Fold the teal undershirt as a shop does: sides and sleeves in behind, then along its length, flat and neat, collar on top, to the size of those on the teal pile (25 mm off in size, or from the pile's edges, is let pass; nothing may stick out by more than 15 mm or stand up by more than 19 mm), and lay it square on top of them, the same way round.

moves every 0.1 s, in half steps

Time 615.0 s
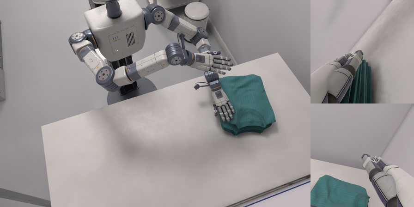C564 R550743415533592520594469487030t555604574i527644597m505654602r482645597l460623585e436738395 L581835400527592470480535592030t556396574i527356597m504347602r483356598l460377585e555805518

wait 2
Lm499501501r499500500
hold
L500504500
L500508500
L502512500
L502514500
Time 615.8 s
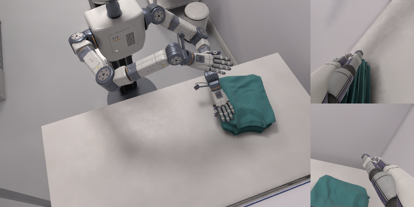C564 R550743415533592520594469487030t555604574i527644597m505654602r482645597l460623585e436738395 L581836400527592470481536591030t556396574i527356597m504345600r482355597l460377585e554806518

L502516500r500500501
L502518500m500503504
L500520500m500504505
L500522498m500505506r500503503
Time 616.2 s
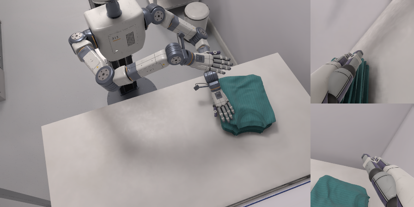C564 R550743415533592520594469487030t555604574i527644597m505654602r482645597l460623585e436738395 L581837400527591469481537591032t556396574i526355595m503344598r482353595l460377585e554807519

L500524498i500502502m501506507
L500528500m501507508
L500530502m501508508
L500532502i501503503m502509509r501504505
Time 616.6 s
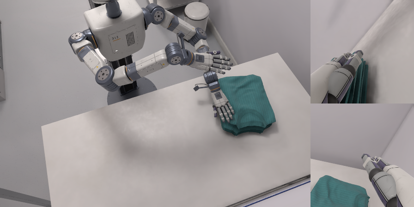C564 R550743415533592520594469487030t555604574i527644597m505654602r482645597l460623585e436738395 L581838399528590467481539590032t556396574i526354594m503343597r481353594l460377585e553808519

L500534502m502510510
L500538502i502504504m502510512r502505506
L500540502i502503504m503511513r502506507
L500540502m503512514r502507508
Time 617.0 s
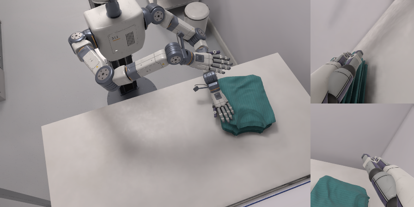C564 R550743416533592520594469487030t555604574i527644597m505654602r482645597l460623585e436738395 L581839399528589465481541589033t556396574i526354593m503343596r481352594l460377584e552809519

Li502505506m503514515r502508508l501501502
Lm504515516r503508509
Li502506507m504516517r503509509
L503506497500500500500i502506507m504516517r503509510
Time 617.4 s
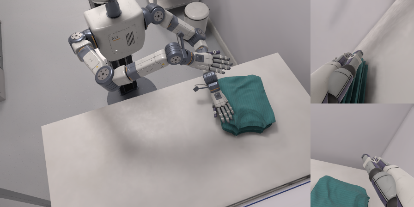C564 R550743416533592520594469487030t555604574i527644597m505654602r482645597l460623585e436738395 L581839399529589464481542589031t556396574i527356596m504344599r482354596l460377585e552809519

Lm504517517
L502512499i501504504l500501501
Li500502502l499500500
Li499501501m501511510r500503504l499500499
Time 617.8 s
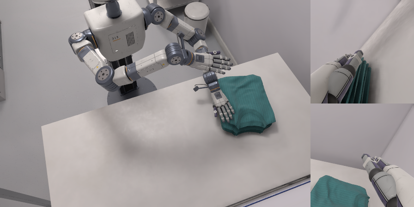C564 R550743415533592520594469487030t555604574i527644597m505654602r482645597l460623585e436738395 L581838398530587461482545587027t556396574i528360600m506349605r484358601l460377586e551810520

Lm501510510r500502503
L500520502509500504500i499500500m501510509r500502502
Li499499499m501509509r500502502
Li499499499r499502501
L501518502i499499499m501509509r499501501
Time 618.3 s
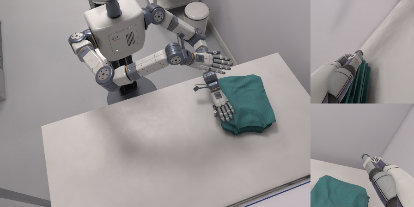C564 R550743415533592520594469487030t555604574i527644597m505654602r482645597l460623585e436738395 L581838398530588462482545588028t556396574i527358599m505348603r483357600l460378585e551810520

L501510502i499499499m501509509
L502498500r500501501
L502488500i500499499m501509509
L500482500m500508507
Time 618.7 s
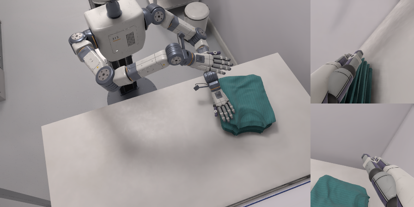C564 R550743415533592520594469487030t555604574i527644597m505654602r482645597l460623585e436738395 L581836399529589464481542589027t556396574i526357597m506351607r483357600l460378585e553808519

L500478500m500506505r500499499
L502474500m499503502r500498498
L511472498501500504500m499499499
L521470497500500510500m499494495
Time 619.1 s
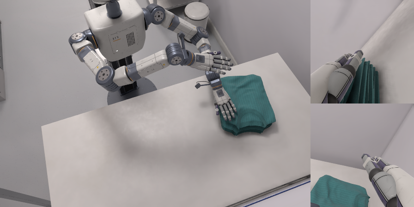C564 R550743415533592520594469487030t555604574i527644597m505654602r482645597l460623585e436738395 L583830399527590465480541589026t556396574i527357597m505354609r483356598l460378585e555805519

L530472497501500513500m499493493r500499499
L531474497501500515500m500494494
L530472497501498515500m500497496
L530472497501498515500
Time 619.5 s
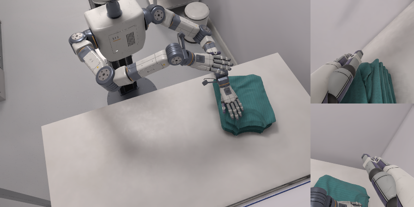C564 R550743415533592520594469487030t555604574i527644597m505654602r482645597l460623585e436738395 L589824398517592465475538589029t556396574i527357597m505347602r483355597l460378585e559800517

L530474497499500512500
L530474497499500512500
L521482499500500508500
hold
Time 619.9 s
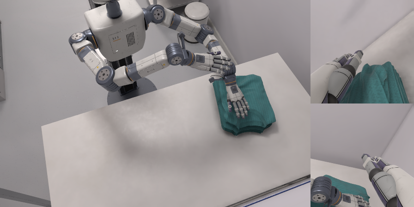C564 R550743415533592520594469487030t555604574i527644597m505654602r482645597l460623585e436738395 L593820397510593465473536589029t556396574i527357597m505347602r483355597l460378585e561796514

L500500500
hold
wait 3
L500502500
hold
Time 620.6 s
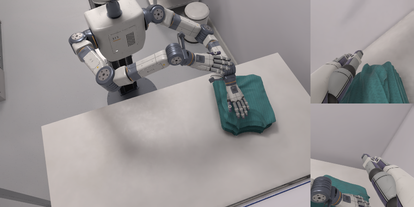C564 R550743415533592520594469487030t555604574i527644597m505654602r482645597l460623585e436738395 L594820397511593465473536589029t556396574i527357597m505347602r483355597l460378585e561796514

hold
hold
L496504501
L489508504498500500500
L483514504494500499500
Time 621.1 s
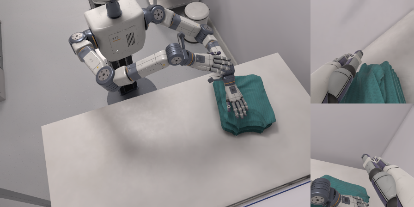C564 R550743415533592520594469487030t555604574i527644597m505654602r482645597l460623585e436738395 L592821398511593464473537589029t556396574i527357597m505347602r483355597l460378585e561796515

L478518505492502498500
L476520507494502499500
L478520507494500499500
L480516506
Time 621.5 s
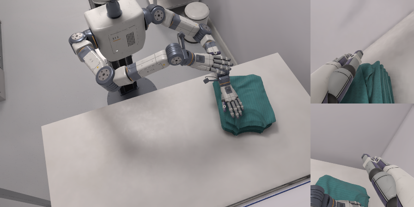C564 R550743415533592520594469487030t555604574i527644597m505654602r482645597l460623585e436738395 L587825399512591460474542587029t556396574i527357597m505347602r483355597l460378585e559799519

L485510503496502499500
L494504501
hold
hold
hold
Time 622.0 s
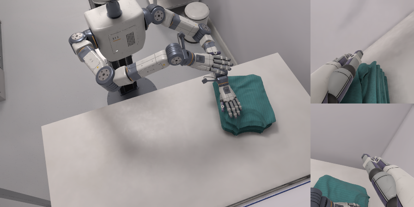C564 R550743415533592520594469487030t555604574i527644597m505654602r482645597l460623585e436738395 L586826399512590458475543587029t556396574i527357597m505347602r483355597l460378585e558800521

hold
L500504500
L500510500
L500514500
L500512500
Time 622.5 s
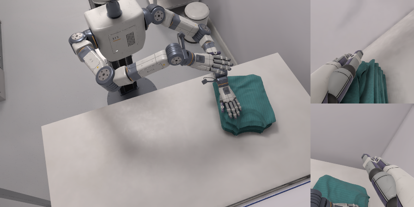C564 R550743415533592520594469487030t555604574i527644597m505654602r482645597l460623585e436738395 L586828399512590458475543587029t556396574i527357597m505347602r483355597l460378585e558801521

L500510500
L500510500502500499500
L500512500
L500512500
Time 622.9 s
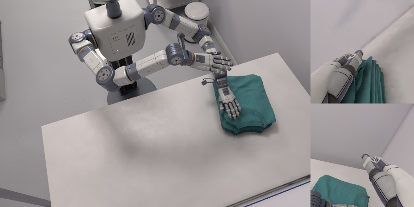C564 R550743415533592520594469487030t555604574i527644597m505654602r482645597l460623585e436738395 L586831399512591459475542587029t556396574i527357597m505347602r483355597l460378585e557802520

L500512500
L500512498
L500512498
L500510500
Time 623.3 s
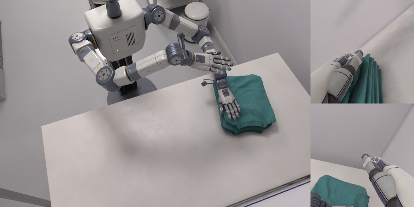C564 R550743415533592520594469487030t555604574i527644597m505654602r482645597l460623585e436738395 L586833399512591459475542587029t556396574i527357597m505347602r483355597l460378585e557803520

L500510500
L500512500
L499512498
L500512498
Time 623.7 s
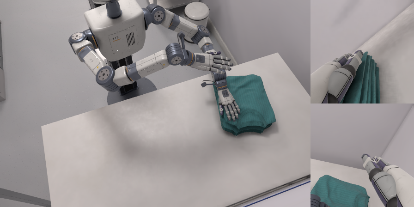C564 R550743415533592520594469487030t555604574i527644597m505654602r482645597l460623585e436738395 L586835399512590459475543587030t556396574i527357597m505347602r483355597l460378585e556803520

L500512500
L500514500
L500514500
L500516500
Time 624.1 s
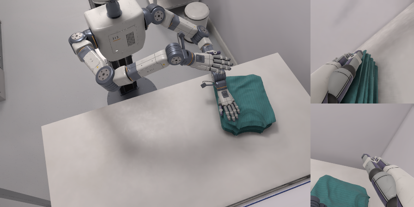C564 R550743415533592520594469487030t555604574i527644597m505654602r482645597l460623585e436738395 L586837399513590458476544587031t556396574i526355595m505346601r483354597l460377585e556804520

L500520500m500501502r500501501
L500522500i500502502l501500500
L500524500i501503503
L500526500i501504504m500503504r500502502
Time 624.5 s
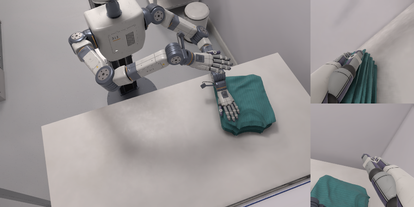C564 R550743415533592520594469487030t555604574i527644597m505654602r482645597l460623585e436738395 L586838399514589457476545586032t556396574i527354594m504344599r482354596l460377584e555805520

L500530500i501504505r500503503l500500501
L500534502i501505506m500504505
L500538502t499500500i500506507r500503504
L500540502i500506508m500505506r500504505
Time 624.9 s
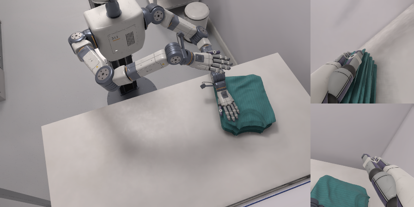C564 R549743416533592520594469487030t555604574i527644597m505654602r482645597l460623585e436738395 L586838398514589456476546585032t555396574i527354593m504344599r482353595l460376584e555805520

L500544502i501507508m500506506
L505504497502500500500t501500501i501508509m500506507
Lt502501501i501509510m500507508r500505506
L503512497501500502500t500500501l500501501
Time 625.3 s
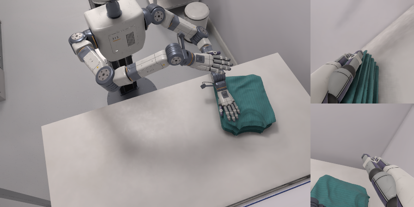C564 R550744415533592520594469487030t555604574i527644597m505654602r482645597l460623585e436738395 L587837398515588455477548585029t556397575i528357597m505348603r483357599l460377585e555805520

Lt499500500m499504504
Li499505505r499501501
Lm499503502
Lm499502502r500501500
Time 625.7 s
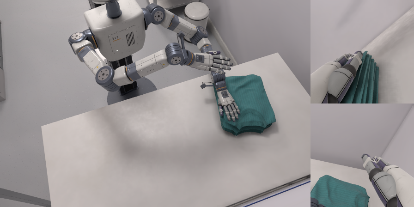C564 R550743415533592520594469487030t555604574i527644597m505654602r482645597l460623585e436738395 L587837398515588454477548585028t555396575i527358598m504348603r482357600l460377585e555805520

Lt501500500i500504504m499502502r500500499
hold
L501510502i500504504m500502502
L501502502
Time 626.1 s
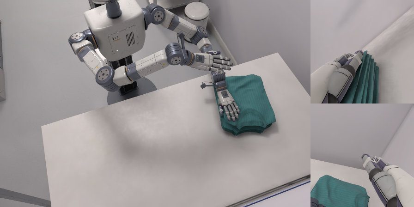C564 R550743415533592520594469487030t555604574i527644597m505654602r482645597l460623585e436738395 L586837398515588455477548585029t556396575i527358598m504348603r482356598l460377585e555805520

L502490500i500503504m500501501r500499500
L502476500
L500462500i499502502
L500456500i499500500m500499499
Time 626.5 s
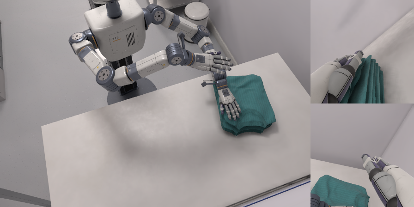C564 R550743415533592520594469487030t555604574i527644597m505654602r482645597l460623585e436738395 L587831398514589456476546585027t556396575i527361601m504349604r482355598l460377585e556804520

L500458500i500497497m500498498
L500466500i500496496r500500499
L500474500
L500486500
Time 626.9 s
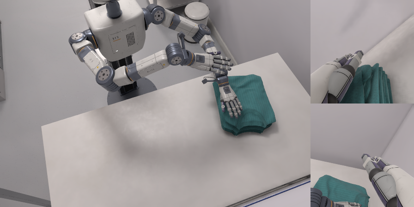C564 R550743415533592520594469487030t555604574i527644597m505654602r482645597l460623585e436738395 L587824398514589456476546585030t556396575i527357597m504347602r482356597l460377585e558801520

hold
hold
L510498500502498500500
L520494501
L533490502501496502500
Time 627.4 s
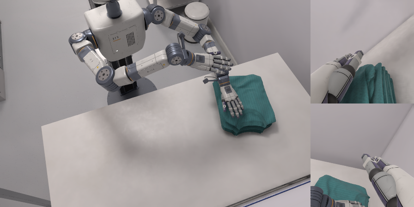C564 R550743415533592520594469487030t555604574i527644597m505654602r482645597l460623585e436738395 L589824398514589457475545586030t556396575i527356597m504347602r482355597l460377585e558800520

L543488502501494502500
L553490502503492503500
L559490502503490503500
L561492502504490501500
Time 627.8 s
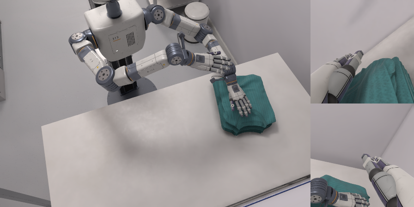C564 R550743415533592520594469487030t555604574i527644597m505654602r482645597l460623585e436738395 L600822399514590460469543585030t556396575i527356597m504347602r482355597l460377585e560797517

L561496504504490501500
L561498504503492503500
L561500504502492500500
L561504504500494500500
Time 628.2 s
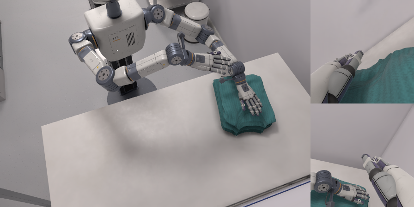C564 R550743415533592520594469487030t555604574i527644597m505654602r482645597l460623585e436738395 L611821400515591463464540584030t556396575i527356597m504347602r482355597l460377585e562794512

L561510504500494500500
L561514504500494498500
L559516504500494498500
L554518505
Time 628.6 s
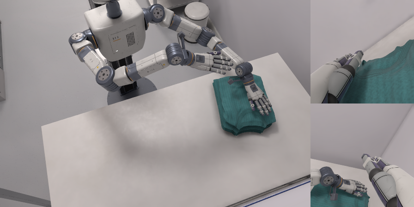C564 R550743415533592520594469487030t555604574i527644597m505654602r482645597l460623585e436738395 L626824401517592464460540582030t556396575i527356597m504347602r482355597l460377585e562793506

L547518503500496500500
L536514502
L524510502
L514508501
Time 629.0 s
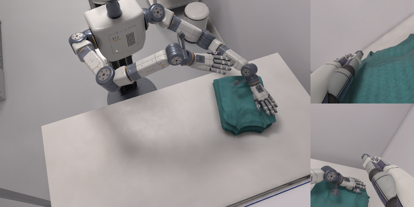C564 R550743415533592520594469487030t555604574i527644597m505654602r482645597l460623585e436738395 L634827402518592464459540582030t556396575i527356597m504347602r482355597l460377585e561792499

L504510501500498500500
L500514500
L500518500
L500522500
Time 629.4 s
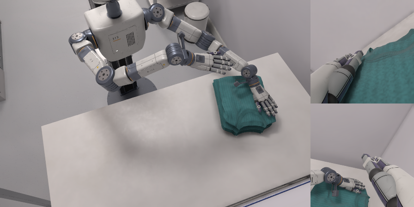C564 R550743415533592520594469487030t555604574i527644597m505654602r482645597l460623585e436738395 L635830402518592464458540581030t556396575i527356597m504347602r482355597l460377585e561792498

L500522500
L500522500
L500518500
L500514500
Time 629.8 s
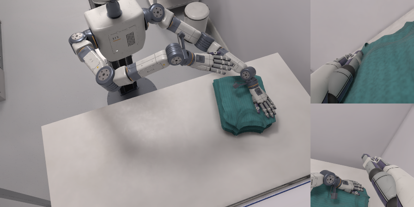C564 R550743415533592520594469487030t555604574i527644597m505654602r482645597l460623585e436738395 L634834402518592464458540581030t556396575i527356597m504347602r482355597l460377585e560794497

L500510500
L500508500
Lt499500500
hold
hold
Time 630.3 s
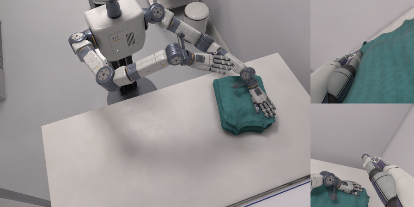C564 R550743415533592520594469487030t555604574i527644597m505654602r482645597l460623585e436738395 L634835402518591464458540581029t555396574i527356597m504347602r482355597l460377585e559794496

hold
L498504500t500500501
hold
L496504499500500498500
L494504499
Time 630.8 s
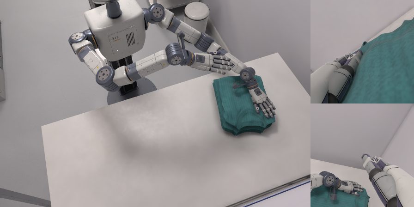C564 R550743415533592520594469487030t555604574i527644597m505654602r482645597l460623585e436738395 L634835402518591463458541581029t555396574i527356597m504347602r482355597l460377585e559795497

L492504498t501501501
L490504498
L490504498
L490504498t501501501
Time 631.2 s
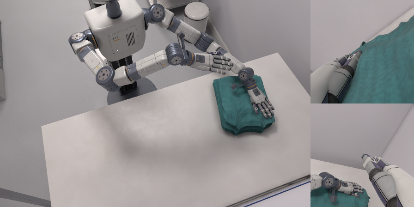C564 R550743415533592520594469487030t555604574i527644597m505654602r482645597l460623585e436738395 L632835401518591464458541581029t555396574i526356597m504347602r482355597l460377585e559795498

L490504498
L492504498
L494502499
L494502499
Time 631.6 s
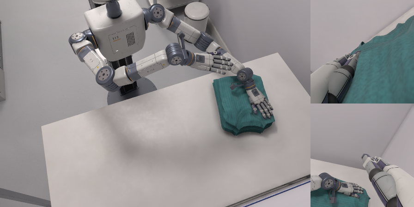C564 R550743415533592520594469487030t555604574i527644597m505654602r482645597l460623585e436738395 L631835401518591464458541581029t555396575i526356597m504347602r482355597l460377585e559796500

Lt502501500i501500499
hold
Li501501500
hold
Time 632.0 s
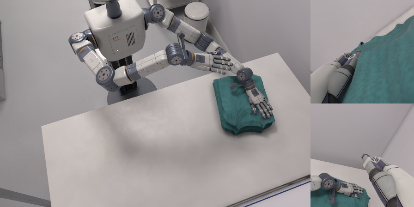C564 R550743415533592520594469487030t555604574i527644597m505654602r482645597l460623585e436738395 L630836401518591464458541581029t555396574i527357596m504347602r482355597l460377585e559796500

Lt503501500
L500506500
L500512500
L500516500t502501501
L500518500
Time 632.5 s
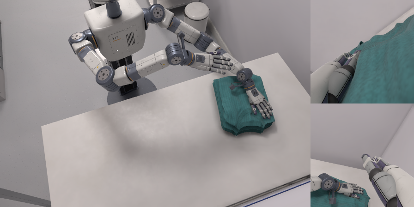C564 R550743415533592520594469487030t555604574i527644597m505654602r482645597l460623585e436738395 L630836401518591463458541581029t556396574i527356596m504346602r482355597l460377585e559796499

L500522500
L500524500t503502502i500501502
L500528500t503502502r501500501
L500532500
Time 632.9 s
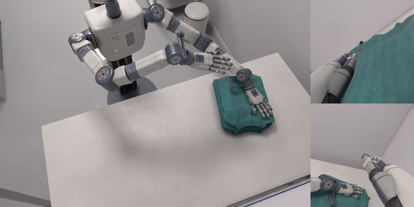C564 R550743415533592520594469487030t555604574i527644597m505654602r482645597l460623585e436738395 L630837401519591462458542580029t556395573i527356596m504346601r482355596l460377585e558797499

L500538500l500500499
L502504499504500501500t503503503m500501501
Li499502503r500501502
Lt503503503
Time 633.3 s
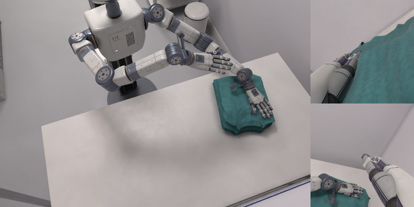C564 R550743415533592520594469487030t555604574i527644597m505654602r482645597l460623585e436738395 L631836401518591462457542580030t556396574i527356597m504347602r483354597l460377585e559797499

Lr500501500l500500501
Lt501502502r500499498
Li500501501
Li500501500
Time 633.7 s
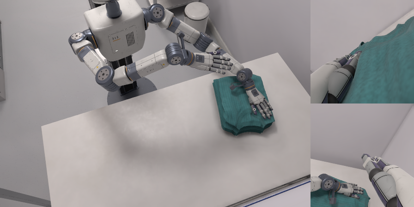C564 R550743415533592520594469487030t555604574i527644597m505654602r482645597l460623585e436738395 L631836401518591462458542580030t556397575i526357598m504347602r483356599l460377585e559797499

Lt501501501
Lr499497495
Lr499497495
L500508502504502499500r499498495
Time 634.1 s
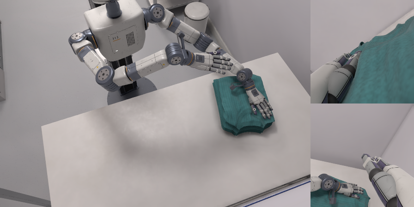C564 R550743415533592520594469487030t555604574i527644597m505654602r482645597l460623585e436738395 L631836401518591462458542580030t556397575i526357597m504347602r482355598l460377585e559797499

L498494501t501501501r499497494
L500480500504500499500r500497495
L500470500t502500500i501500501r500500501
L500462500i500499500r501502504
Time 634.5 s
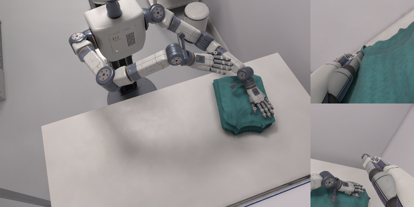C564 R550743415533592520594469487030t555604574i527644597m505654602r482645597l460623585e436738395 L630832401518591464458540581030t557397575i527357597m504347602r482353594l460377586e560795500

L500462502t499499499
L497466503
L478476515500502500500i500500499r500501501
L458484529500504500500i501500500
